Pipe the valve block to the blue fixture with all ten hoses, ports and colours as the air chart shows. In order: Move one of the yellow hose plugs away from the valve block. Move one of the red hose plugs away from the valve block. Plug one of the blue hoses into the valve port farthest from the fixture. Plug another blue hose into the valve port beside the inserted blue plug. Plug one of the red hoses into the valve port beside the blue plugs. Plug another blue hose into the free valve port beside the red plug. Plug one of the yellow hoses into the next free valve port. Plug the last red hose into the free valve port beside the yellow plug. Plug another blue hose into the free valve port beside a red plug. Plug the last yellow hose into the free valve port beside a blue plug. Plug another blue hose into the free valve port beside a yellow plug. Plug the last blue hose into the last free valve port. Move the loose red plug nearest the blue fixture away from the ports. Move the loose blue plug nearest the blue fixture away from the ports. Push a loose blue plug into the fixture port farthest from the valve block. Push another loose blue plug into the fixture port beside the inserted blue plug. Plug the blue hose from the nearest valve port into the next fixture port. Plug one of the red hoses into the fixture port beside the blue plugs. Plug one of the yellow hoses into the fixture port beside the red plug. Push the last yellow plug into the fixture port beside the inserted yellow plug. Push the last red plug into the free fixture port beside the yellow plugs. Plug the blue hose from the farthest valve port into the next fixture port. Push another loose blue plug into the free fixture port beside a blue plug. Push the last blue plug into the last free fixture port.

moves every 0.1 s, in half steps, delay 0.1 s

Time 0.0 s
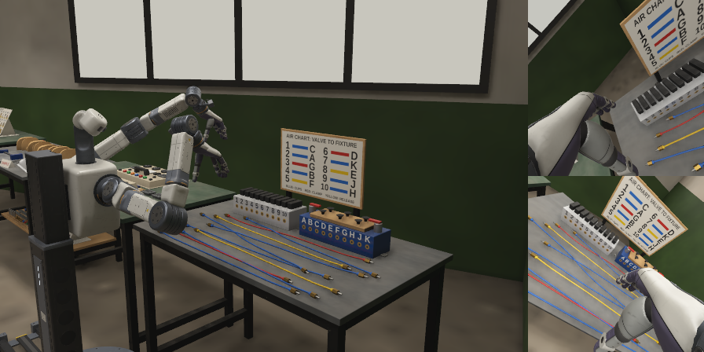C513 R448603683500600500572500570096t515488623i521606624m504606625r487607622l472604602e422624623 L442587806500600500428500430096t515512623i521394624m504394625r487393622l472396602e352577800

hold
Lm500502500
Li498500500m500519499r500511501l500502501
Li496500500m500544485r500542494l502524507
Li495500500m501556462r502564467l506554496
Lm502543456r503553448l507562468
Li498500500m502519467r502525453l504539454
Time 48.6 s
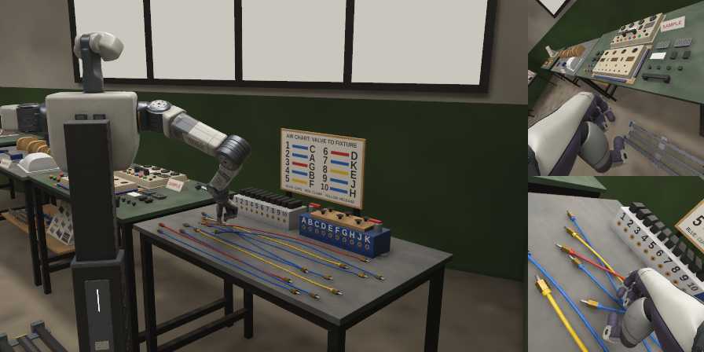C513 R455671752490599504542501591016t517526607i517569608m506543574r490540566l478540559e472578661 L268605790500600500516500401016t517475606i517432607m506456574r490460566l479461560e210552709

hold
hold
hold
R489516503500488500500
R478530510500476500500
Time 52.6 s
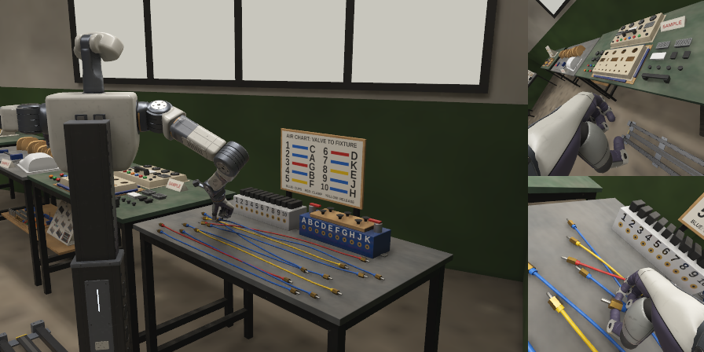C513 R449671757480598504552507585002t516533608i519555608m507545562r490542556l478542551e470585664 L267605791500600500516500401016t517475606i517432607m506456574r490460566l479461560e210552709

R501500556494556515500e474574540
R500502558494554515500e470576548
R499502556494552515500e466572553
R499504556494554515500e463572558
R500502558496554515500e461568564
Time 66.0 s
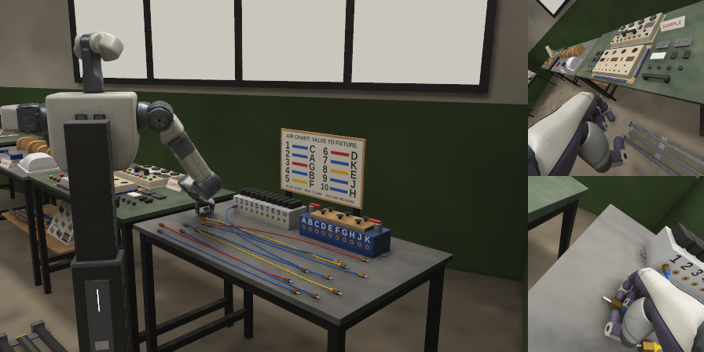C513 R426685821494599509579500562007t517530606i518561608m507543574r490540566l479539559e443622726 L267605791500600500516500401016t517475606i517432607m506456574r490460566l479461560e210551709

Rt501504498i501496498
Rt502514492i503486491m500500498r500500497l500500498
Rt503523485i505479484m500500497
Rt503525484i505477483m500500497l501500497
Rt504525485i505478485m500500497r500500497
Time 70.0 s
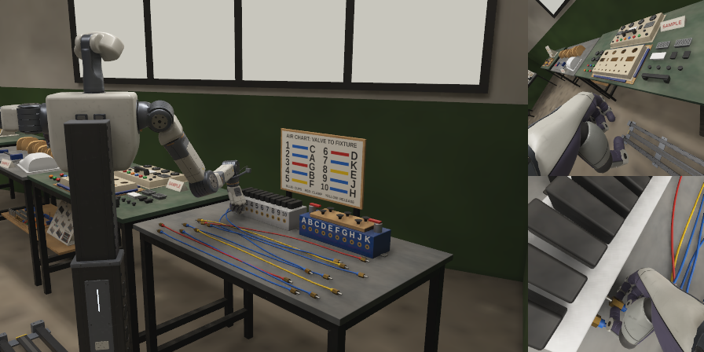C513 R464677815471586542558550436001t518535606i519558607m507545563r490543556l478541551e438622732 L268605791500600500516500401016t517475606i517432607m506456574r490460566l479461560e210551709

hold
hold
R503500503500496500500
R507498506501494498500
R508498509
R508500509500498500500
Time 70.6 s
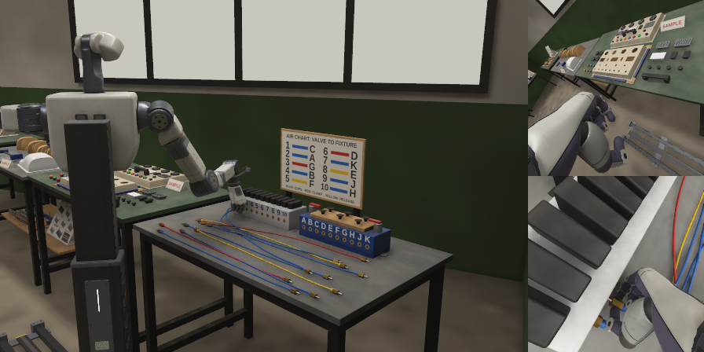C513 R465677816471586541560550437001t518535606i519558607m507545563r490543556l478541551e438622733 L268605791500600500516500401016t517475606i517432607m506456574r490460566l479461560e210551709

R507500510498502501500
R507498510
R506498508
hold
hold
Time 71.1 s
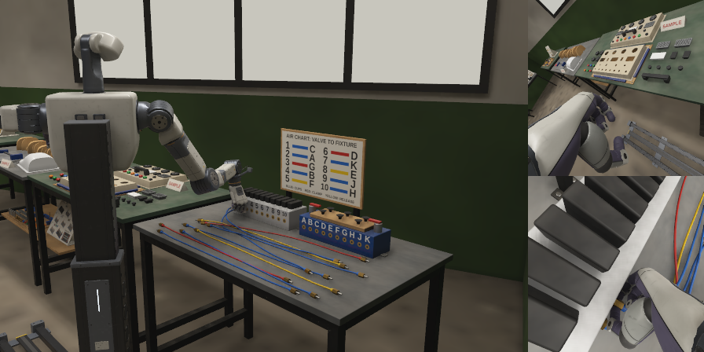C513 R466677817471587540559549436001t518535606i519558607m507545563r490543556l478541551e438621735 L267605791500600500516500401016t517475606i517432607m506456574r490460566l479461560e210551709

hold
R508498509517504515500e510502486
R511498513533508530500
R515494513540508541500
R513496512533508538500
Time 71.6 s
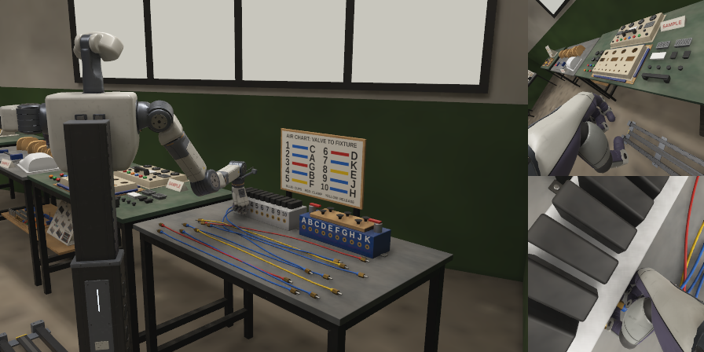C513 R466676819461575553549566442001t517535606i518558607m507545563r490543556l478541551e439622732 L267605791500600500516500401016t517475606i517432607m506456574r490460566l479461560e210552709

R513496514492508500500
R510496515458506465500
R513496514488504492500
R513494512531502532500
R514494508510500507500t506522485i506475481
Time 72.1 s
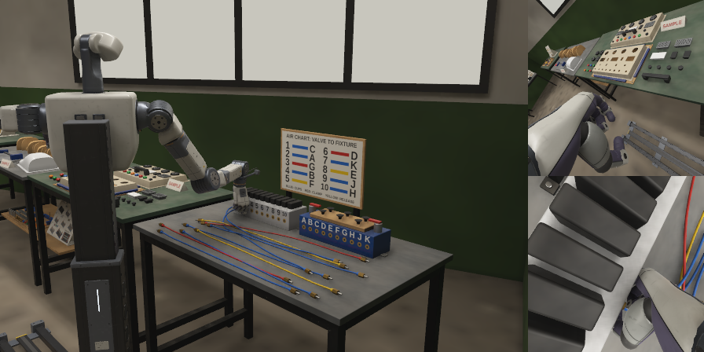C513 R467676820460574554541568439000t515537604i518559609m507545563r490543556l478541551e439620736 L267605791500600500516500401016t517475606i517432607m506456574r490460566l479461560e210552709

R514496508471498465500
R514498510492496483500t506521486i506474479
R514500510537496525500
R515498506539496532500t507520488
R513498504519498514500
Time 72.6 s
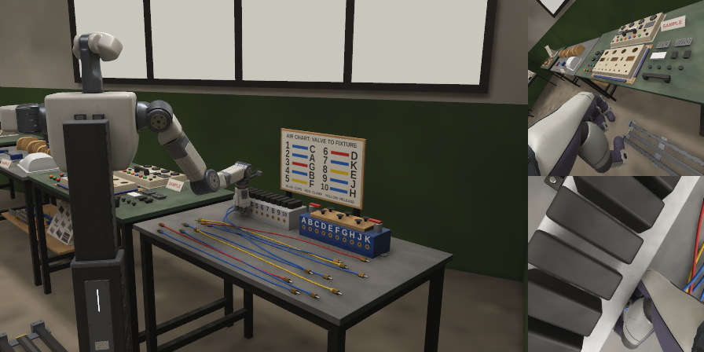C513 R467676821455566561539575447000t514538602i518559609m507545563r490543556l478541551e440621733 L267605791500600500516500401016t517475606i517432607m506456574r490460566l479461560e210552710

hold
hold
R506500502503498497500
R502500494505494495500t507520489i506474478
R498500491
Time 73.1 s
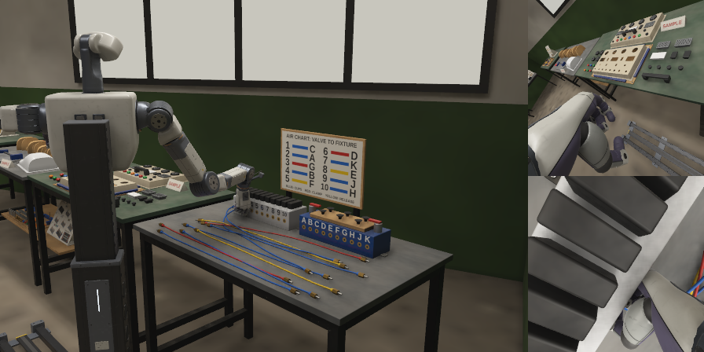C513 R467676821453562563539578451000t516538603i518559609m507545563r490543556l478541551e439622730 L267605791500600500516500401016t517475606i517432607m506456574r490460566l479461560e210552709

R496500491503496497500
R496500491
hold
R496500493
hold
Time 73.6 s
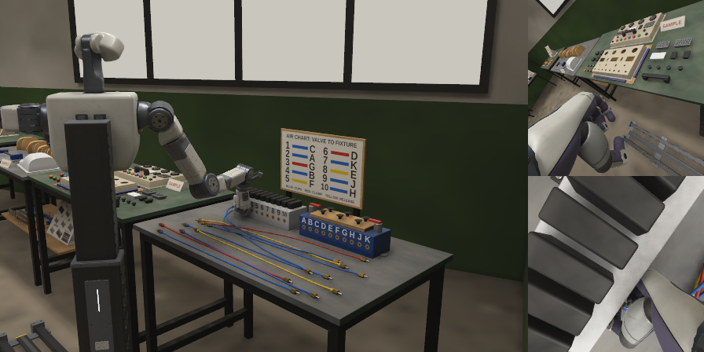C513 R467676820453562563542578454000t518537603i519559609m507545563r490543556l478541551e439624728 L268605791500600500516500401016t517475606i517432607m506456574r490460566l479461560e210552709

R498500493t504521489i506474477
R502500499494502498500
R507500504489502495500
R509500507482504489500
R509498507480504484500
R506498502487500486500e508492509
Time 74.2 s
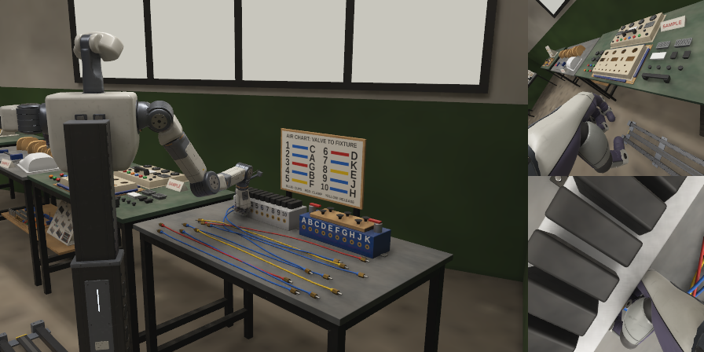C513 R467676820456568559544573448000t516537603i518559609m507545563r490543556l478541551e439622731 L267605791500600500516500401016t517475606i517432607m506456574r490460566l479461560e210552709

R501500496497496489500t505516493i505479484
R501500496500496494500t501505498i501492495
Rt500499500i500501500
R501498498t499497501i500503500
Rt500495501i500504499
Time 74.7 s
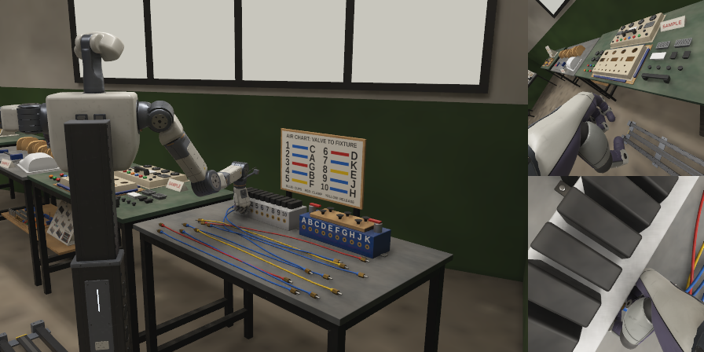C513 R468676820461575554551566445001t516536604i518560609m507545563r490543556l478541551e440622731 L268605791500600500516500401016t517475606i517432607m506456574r490460566l479461560e210552710

Rt499490501i499510498m500499505r500498504l500500503
Rt500489501i499510498m500500506l500499503
Rt501495501i499505499m499500507r500498507l501498506
Rm499500506r500500504l500499503
R500498500m500499505r500500503l500500503
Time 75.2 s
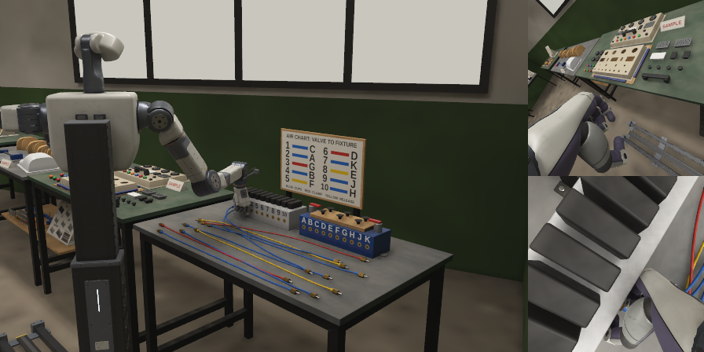C513 R468676820461575554551566445018t516524605i517570607m507544569r490541560l478540554e440622731 L268605791500600500516500401016t517475606i517432607m506456574r490460566l479461560e210552709

R501496496r500500502l500500502
R503482482501498498500i500499500r500500502
R502468470501494496500r500500502
R493464467502482492500r500500502l500500501
R480468476504468487500
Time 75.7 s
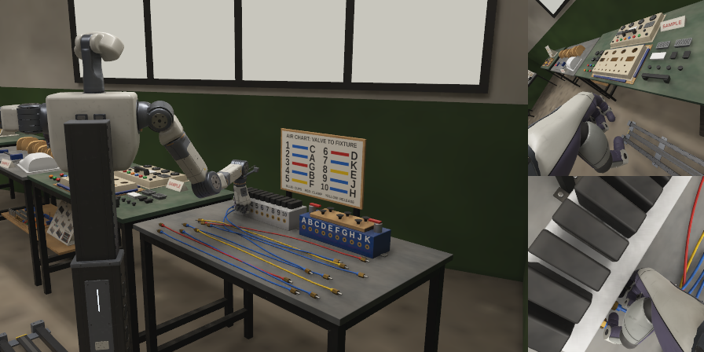C513 R468672816461575553553566446015t517525606i517569607m507543574r490541564l478540558e441623727 L268605791500600500516500401016t517475606i517432607m506456574r490460566l479461560e210552709

R469472483503456482500r500499501
R465472484504450480500
R463476483506448479500l501499501
R464480481506448479500e528492454
R467486478506448479500
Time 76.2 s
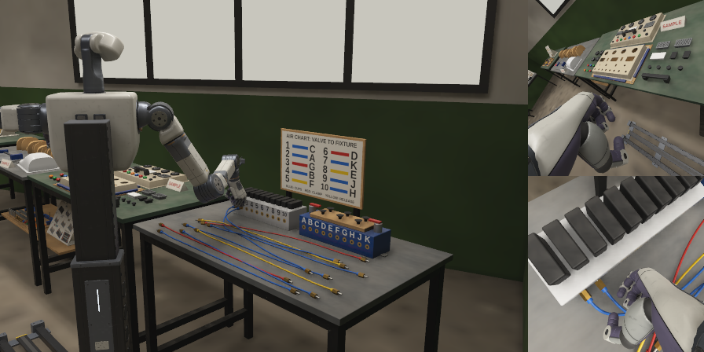C513 R460665810456580540579556474015t517525606i517568607m507543574r490540566l478539559e445623716 L268605791500600500516500401016t517475606i517432607m506456574r490460566l479461560e210552709

R468494474506448479500
R470500473506448479500
R472504473504448478500
R473508471504448478500
R473510470506448479500
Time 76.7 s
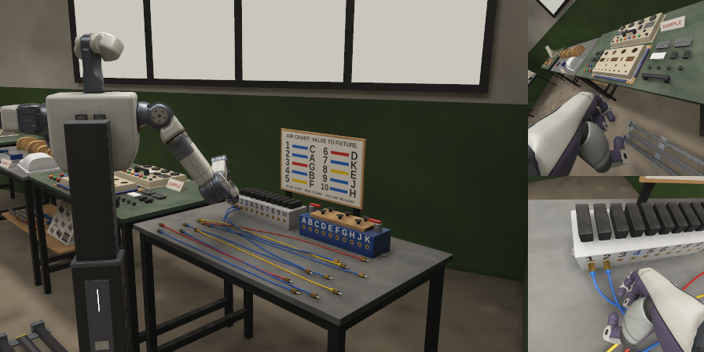C513 R452664803458588523591538519015t517525606i517568607m507543574r490540566l479539560e452620704 L268605791500600500516500401016t517475606i517432607m506456574r490460566l479461560e210552709

R473510470506448479500e532472455
R473510470506448479500e532468459
R474512468506448479500e531468463
R472512467506448479500
R471510469506448479500
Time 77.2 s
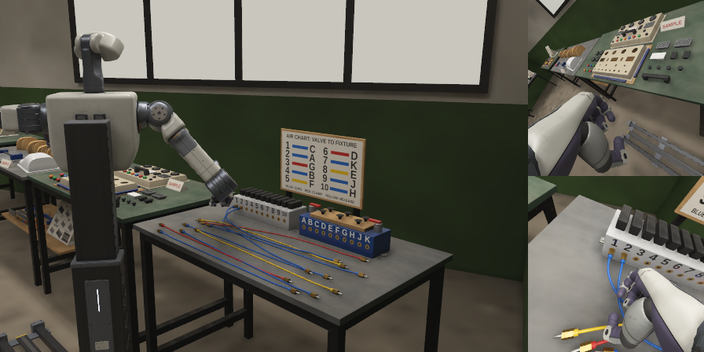C513 R445667794470595509576518562015t517525606i517568607m507543574r490540566l479539560e460613693 L268605791500600500516500401016t517475606i517432607m506456574r490460566l479461560e210552709

R473510470506450479500
R475510470505452481500
R477510473505458483500
R481508478502466486500
R485506485503474490500
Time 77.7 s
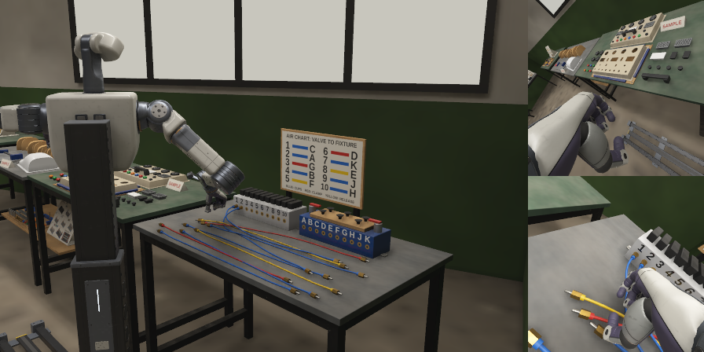C513 R439669786486599504543503590015t517525606i517568607m507543574r490540566l479539560e466605686 L268605791500600500516500401016t517475606i517432607m506456574r490460566l479461560e210552709

R494502492502486494500
hold
R500500500
hold
R498506501
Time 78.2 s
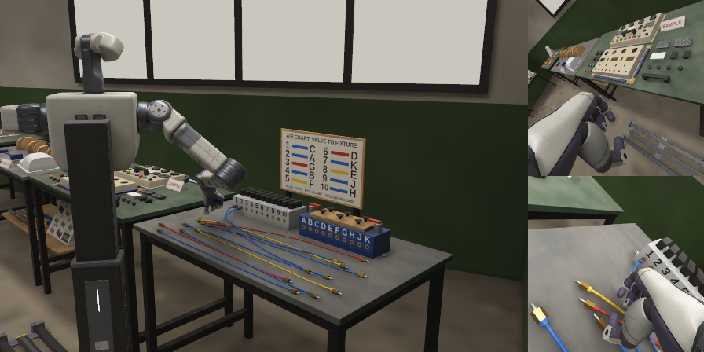C513 R437670784490599503532500595015t517525606i517568607m507543574r490540566l479539560e468602685 L268605791500600500516500401016t517475606i517432607m506456574r490460566l479461560e210552709

R482526505504498499500e481522501
R466548509509496496500e461542497
R464556509509496496500
R473552507507496498500
R486544504504498499500
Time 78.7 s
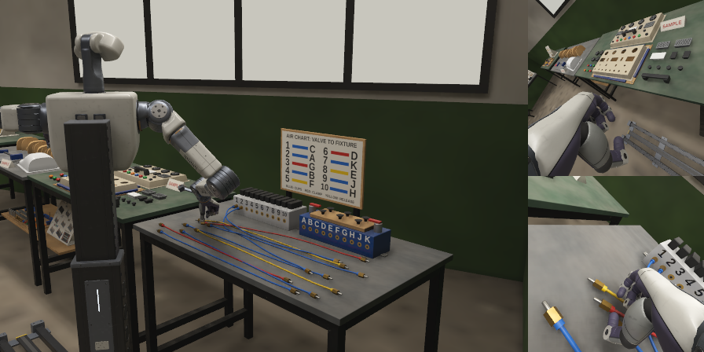C513 R431680786492599508530495595015t517525606i517568607m507543574r490540566l479539560e461609685 L268605791500600500516500401016t517475606i517432607m506456574r490460566l479461560e210551710

R496534501t501504501i501495501
R500520500
hold
Rt500503500i500497500
Ri500500499
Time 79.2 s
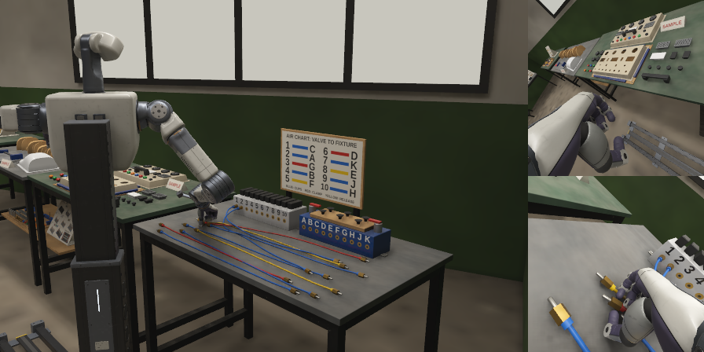C513 R430685786492599510529492595011t518529606i518565608m507543574r490540566l479539560e457613685 L267605790500600500516500401016t517475606i517432607m506456574r490460566l479461560e210551710

Rt500502500
Rt500502500
Rt500503501i500501501
hold
Rt500503501
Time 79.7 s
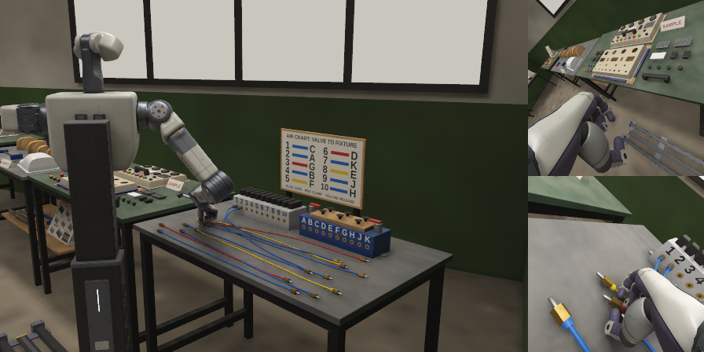C513 R430685786492599510529492595008t518532606i518566607m507543574r490540566l479539560e457614685 L267605791500600500516500401016t517475606i517432607m506456574r490460566l479461560e210551709

hold
hold
Rt500499499i500497499l500500499
Rt501508495i502489495m500500498r500501498l500501498
Rt502518490i504480490m500500497r500500497l500500497
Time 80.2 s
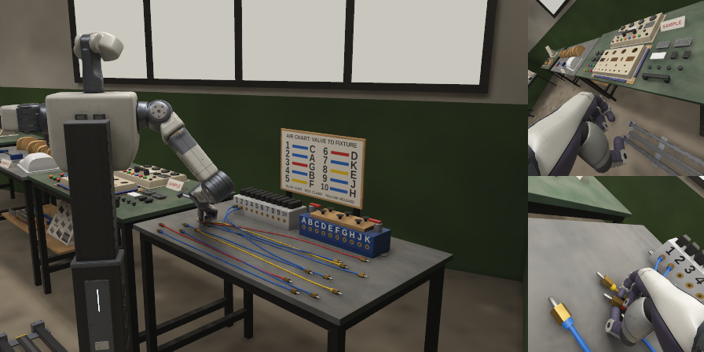C513 R430685786492599510529492595005t518534605i518566607m507543574r490540566l479539559e457614685 L267605791500600500516500401016t517475606i517432607m506456574r490460566l479461560e210551709

Rt503524485i505477486m500500497l501500497
Ri504478488m500500497r500500497l501500497
Rm500500497r500500497
Ri505478487m500500497r500500497l500500498
Rt503521486i504477486m500500497r500500497l500500498
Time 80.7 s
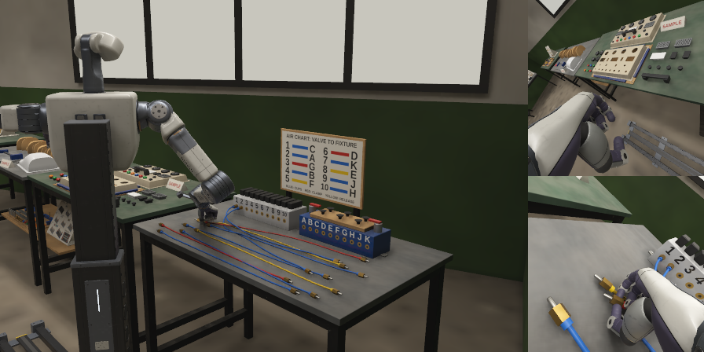C513 R430685786492599510530492595000t518539604i519563606m507543569r490540561l479539555e457614685 L268605791500600500516500401016t517475606i517432607m506456574r490460566l479461560e210551709

Rt504521486m500500497l500500498
Ri505476485m500500497r500501497l500501498
R501504498
R499490498t504521485m500501498l500501499
R499476498498504501500m500501498r499501499l500501499
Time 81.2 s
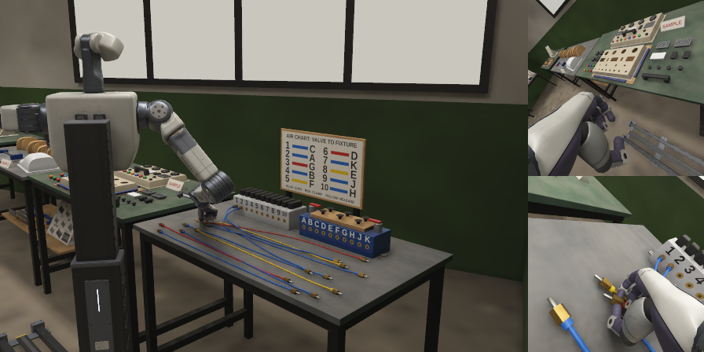C513 R430685786492599510530492595000t518539604i518563606m507543565r491541558l479540552e457614685 L268605791500600500516500401016t517475606i517432607m506456574r490460566l479461560e210551709

R501462498499514504500
R502454501498526508500
R502450501496536513500t504522484i505475484m500501499r500501499l500501499e483512493
R506452502496544515500e476520497
R515464506495548517500
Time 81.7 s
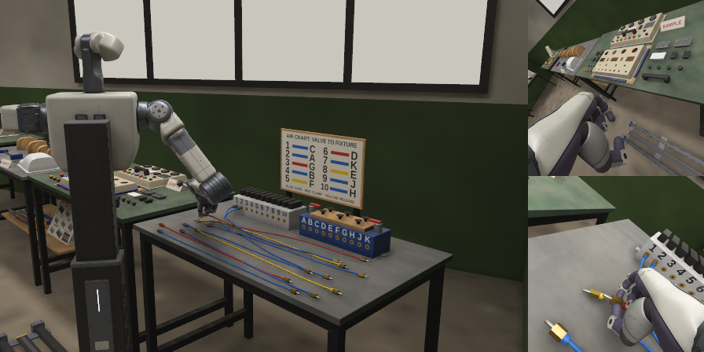C513 R430674786487599510550498587000t517539604i518562607m507545563r490542557l478542551e455614683 L268605791500600500516500401016t517475606i517432607m506456574r490460566l479461560e210551709

R524480511495550517500
R532492513495554517500
R534498514493554517500
R535502514493552517500
R537502517495552517500e465524534
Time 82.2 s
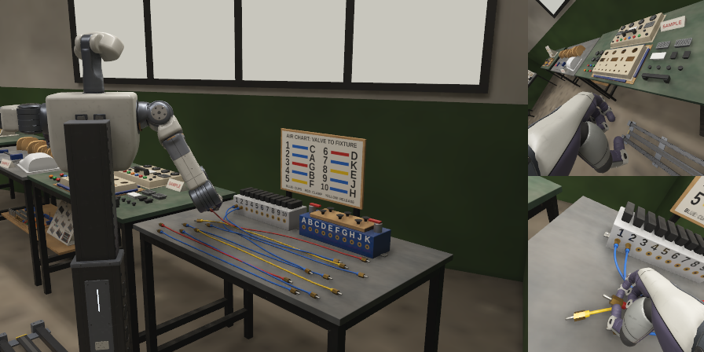C513 R437670789476596515584512554000t517539604i518562607m507545562r490542556l478542551e444623685 L268605791500600500516500401016t517475606i517432607m506456574r490460566l479461560e210552709

R535502514496552515500e469522537
R535502514495552517500e468522541
R535504514495552517500e467520545
R535502514493552517500
R535502514493554517500
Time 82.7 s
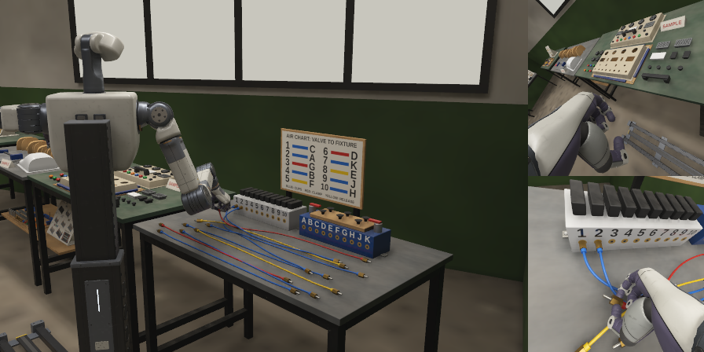C513 R446671793470592524595529508000t517539604i518562607m507545562r490542556l478542551e435629695 L268605791500600500516500401016t517475606i517432607m506456574r490460566l479461560e210552709

R535502514495552517500
R535502514495552517500
R534502514495552517500
R534502514496552515500
R535502514496552515500e492496556
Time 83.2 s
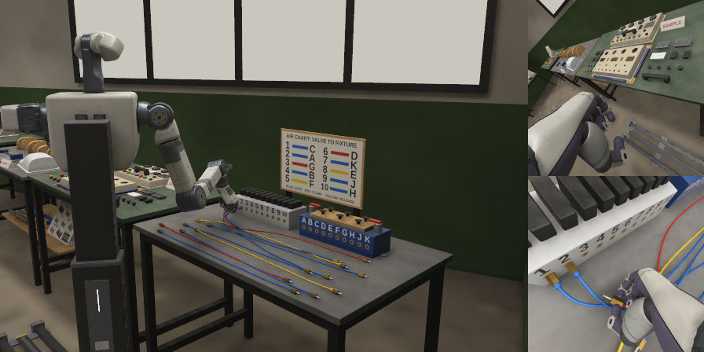C513 R455671798469588535582544462000t517539604i518562607m507545562r490542556l478542551e428632709 L268605791500600500516500401016t517475606i517432607m506456574r490460566l479461560e210551710

R535506516494548515500
R538510521494542513500
R535520529497526510500
R536524533501512502500
R533516536504504495500
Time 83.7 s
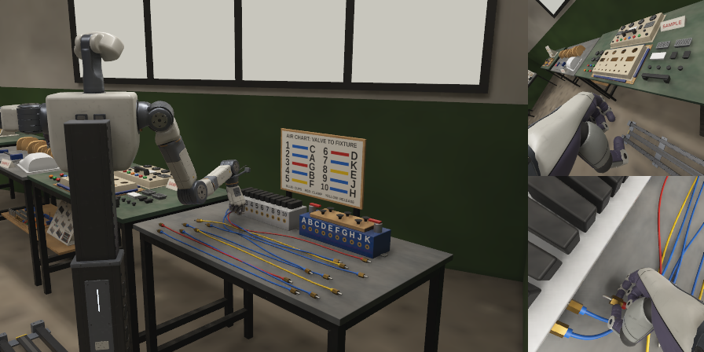C513 R465674804472586542558550436000t517539604i518562607m507545562r490542556l478542551e427629724 L268605791500600500516500401016t517475606i517432607m506456574r490460566l479461560e210552709

R526506532506502493500
R513500520
hold
R500500500501500498500
hold
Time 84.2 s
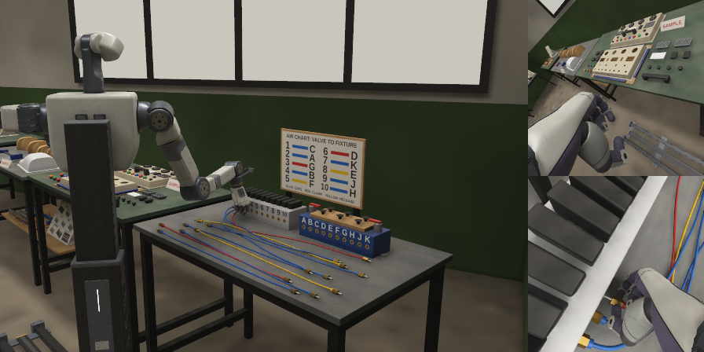C513 R470676809475586545559550436000t517539604i518562607m507545562r490542556l478542551e429627730 L268605791500600500516500401016t517475606i517432607m506456574r490460566l479461560e210552709

R500500500
hold
hold
hold
hold
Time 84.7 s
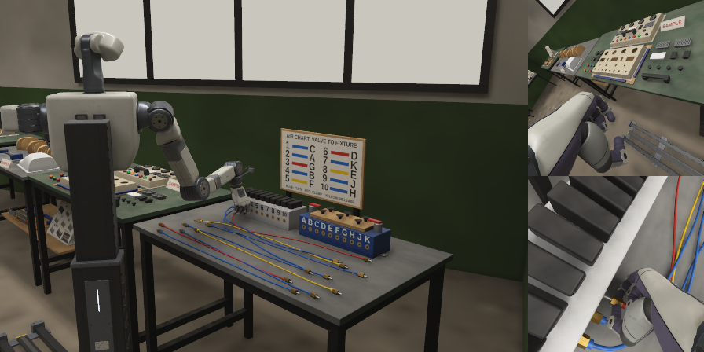C513 R470676809476586545559550437000t517539604i518562607m507545562r490542556l478542551e429627729 L268605791500600500516500401016t517475606i517432607m506456574r490460566l479461560e210552709

hold
hold
hold
hold
hold
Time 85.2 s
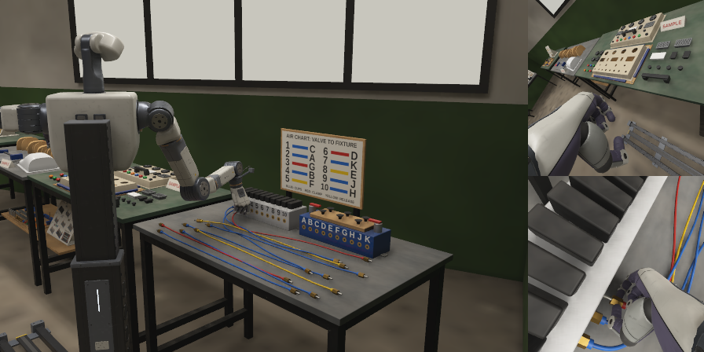C513 R470676809476586545559550437000t517539604i518562607m507545562r490542556l478542551e429627729 L268605791500600500516500401016t517475606i517432607m506456574r490460566l479461560e210552709

hold
hold
hold
hold
hold
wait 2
